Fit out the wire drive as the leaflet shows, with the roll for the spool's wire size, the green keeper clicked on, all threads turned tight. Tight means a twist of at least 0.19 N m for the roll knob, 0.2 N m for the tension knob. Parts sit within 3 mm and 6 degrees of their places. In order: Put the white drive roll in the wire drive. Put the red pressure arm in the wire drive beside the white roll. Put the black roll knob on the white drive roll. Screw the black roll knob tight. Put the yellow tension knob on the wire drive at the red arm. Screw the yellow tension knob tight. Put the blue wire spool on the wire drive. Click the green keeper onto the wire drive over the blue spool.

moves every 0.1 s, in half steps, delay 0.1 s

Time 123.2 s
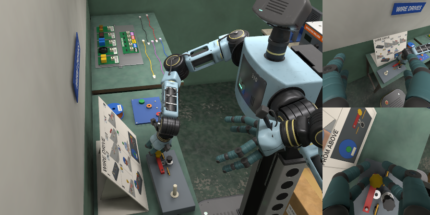C539 R501742481480591536587500549020t518482631i519518631m481520632r481479632e522674536 L546638386420551530530490595112t519566631i519434631m481434631r481566631e627676363

R511500504498624501500e512522467
R514500502498642501500m500495499r500505499e513522472
R516500500500650500500m500494498r500505498e508514481
R516500497500652500500r500505498e505510496
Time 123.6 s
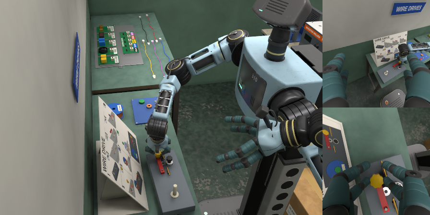C539 R503742481506592540599500484021t518481631i519519631m481521632r481480632e524677531 L546638386420551530530490595112t519566631i519434631m481434631r481566631e627676363

R515500493500654500500m500493498r500505498e506512513
R511500491500654500500m500493498r500506498e509520531
R510500490500654500500m500493498e513528548
R507500489500654500500m500493498r500507498e517532563
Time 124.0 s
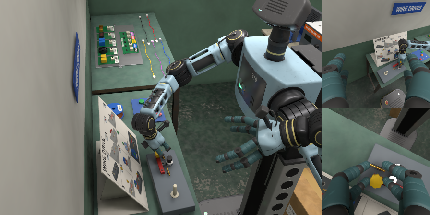C539 R506743480534592521554500416021t518481631i519519631m481520632r481480631e525680533 L546638386420551530530490595112t519566631i519434631m481434631r481566631e627676363

R503500487499656498500m500492498
R498500488499656498500r500508498
R497500490499656498500m500492497
R494500492499654498500r500509498e555546584
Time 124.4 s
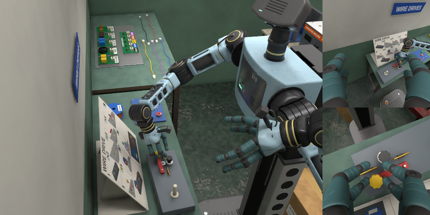C539 R506743476539592489471500404021t518481631i519519631m481520631r481480631e528685544 L546638386420551530530490595112t519566631i519434631m481434631r481566631e627676363

R492500493497654500500m500492497
R491498495498654501500m500491497r500509498
R487498497498656501500
R487498500498656501500m500490497r500509497
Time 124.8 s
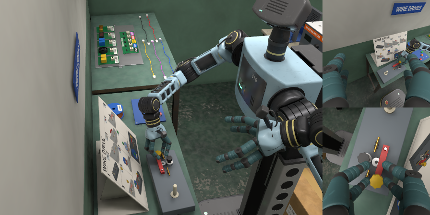C539 R504743474517592464409500458021t518481631i519519631m481520631r481480631e537692556 L546638386420551531530490595112t519566631i519434631m481434631r481566631e627676363

R487498503497654503500
R488498504497654503500m500489497r500510497
R489498509497654503500
R490498510497656503500
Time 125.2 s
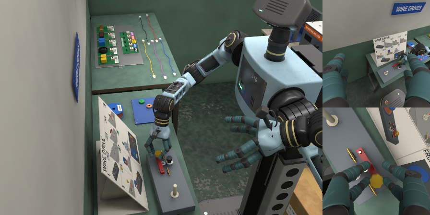C539 R501743474484592464409500541021t518481631i519519631m481520631r481480631e546698561 L546638386420551531530490595112t519566631i519434631m481434631r481566631e627676363

R493498513498656504500m500488497
R496498514499656506500r500511497
R497496515501654504500
R501496514501642504500e547536377
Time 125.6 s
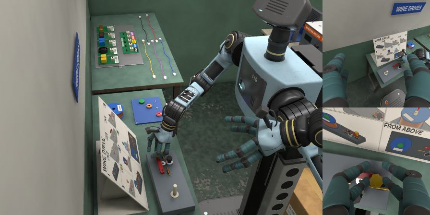C539 R499743477462592488471501596021t518481631i519519631m481520631r481480631e554706552 L546638386420551530530490595112t519566631i519434631m481434631r481566631e627676363

R503496513501624504500m500488496e561530371
R505496509501584502500r500512496e551518400
R505498506501548502500r500512496
Rm500487496
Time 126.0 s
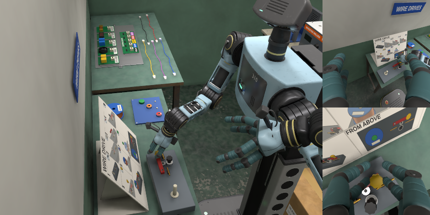C539 R499743479462592512532501595021t518481631i519519631m481520632r481480632e562712534 L546638386420551530530490595112t519566631i519434631m481434631r481566631e627676363

Rr500513496
hold
hold
Rt500494500i500506500m500493496r500507496
Rt500492500i500509500m500497497r500503497
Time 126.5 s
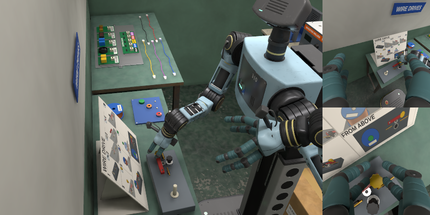C539 R499743479462591515538500593021t518481631i519519631m481519632r481480632e564712531 L546638386420551530530490595112t519566631i519434631m481434631r481566631e627676363

Rt500493500m500498497r500502497
Rm500499498r500501498
R503496500m500500498r500500498
Rm500501499r500499499
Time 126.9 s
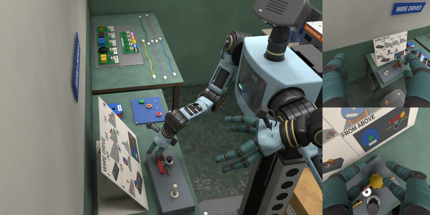C539 R499743479462591515537500593037t518474631i519527631m481521630r481479630e564712531 L546638386420551530530490595112t519566631i519434631m481434631r481566631e627676363

Rm500502500r500498500
Rm500502500r500497501
R501498502500494500500m500503501r500495502
R500498500500472500500m500504502e513506507
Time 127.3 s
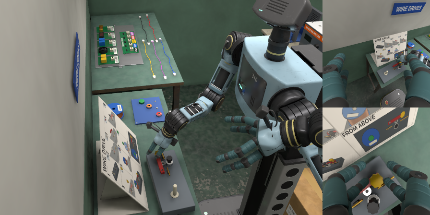C539 R499743479462591515537500593038t518473631i519527631m481523629r481477629e564712530 L546638386420551530530490595112t519566631i519434631m481434631r481566631e627676363

R500494497499442498500
R501492494499406496500
R502490493501378494500
R505490491502360490500e455480590
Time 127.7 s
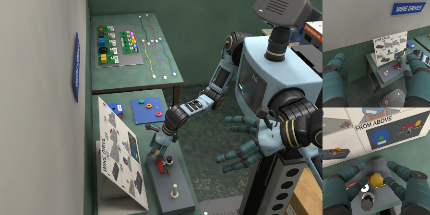C539 R499742478461592502504500600038t518473631i519527631m481527631r481474631e565713534 L546638386420551530530490595112t519566631i519434631m481434631r481566631e627676363

R509490492504352486500e437468584
R512490496510350484500e426458567
R512492498515350483500
R511496501520348484500
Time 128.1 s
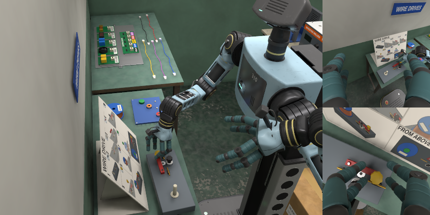C539 R501741476476595479431498572038t518473631i519527631m481527631r481473631e557709547 L546638387420551530530490595112t519566631i519434631m481434631r481566631e627676363

R511498504524348488500
R510500510528348493500
R507500512532350498500
R503500513532350505500
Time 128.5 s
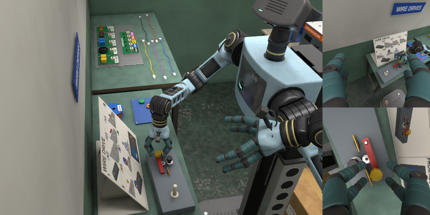C539 R503741476499599483400498497038t518473631i519528631m481527631r481473631e545701549 L546638386420551530530490595112t519566631i519434631m481434631r481566631e627676363

R500500513530350512500
R496498511528350519500
R495498509524350524500
R492498506518350529500
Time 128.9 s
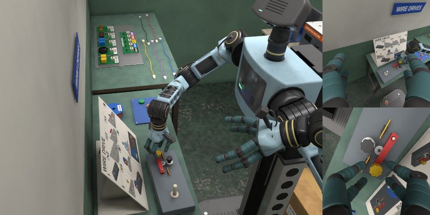C539 R502741477498600499435498424038t518473631i519528631m481527631r481473631e536694547 L546638386420551530530490595112t519566631i519434631m481434631r481566631e627676363

R494498502512350531500
R496496498504348530500
R496496495498348530500
R499496493491348528500
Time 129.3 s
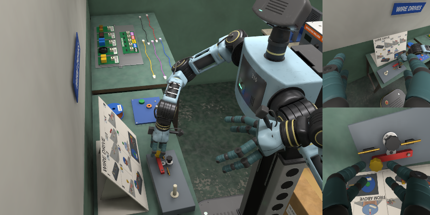C539 R501741478483599499503499400038t518473631i519528631m481527631r481473631e532688552 L546638386420551530530490595112t519566631i519434631m481434631r481566631e627676363

R504500492488350523500
R507502492484350518500
R509506492482350512500
R511506494482350507500
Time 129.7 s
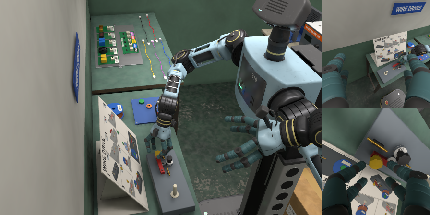C539 R501741475482595473583500444038t518473631i519528631m481527631r481473631e532683562 L546638387420551530530490595112t519566631i519434631m481434631r481566631e627676363

R512508498484352503500
R512506498487362500500
R511506501490380500500
R508502501493418501500
